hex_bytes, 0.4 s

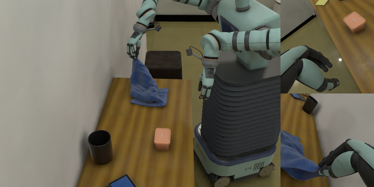R -56 703 1224, 0 99 -15, -71 -10 -70, 0, tips 12 30 106, 19 41 105, 3 42 106. L 207 714 942, -17 96 24, -6 -26 96, 26, tips 13 -20 104, 18 -59 105, 4 -59 105. Camera 838, -3 60 80, 100 4 0

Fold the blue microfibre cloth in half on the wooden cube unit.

804803801800800800FFF80080080080080080080080080074B7568BE40C96E38FAE4800800800800800800800800800
